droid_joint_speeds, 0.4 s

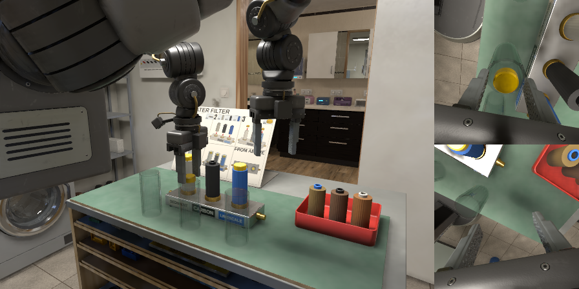R joints 121 26 -126 111 -61 19 -62, 500 -215 237, 0 0 -100, 81 -59 0, 72. L joints 102 -5 -109 106 -68 7 121, 412 -18 152, 0 0 -100, 98 19 0, 50. Torso joints 804. Base. Camera -55 -561 402, 71 67 -23, 69 -73 -1

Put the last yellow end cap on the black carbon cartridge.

[0.00, 0.00, 0.00, 0.00, 0.00, 0.00, 0.00, 0.35, 0.00, 0.00, 0.00, 0.00, 0.00, 0.00, 0.00, 0.79, 0.000, 0.000, 0.000, 0.000]
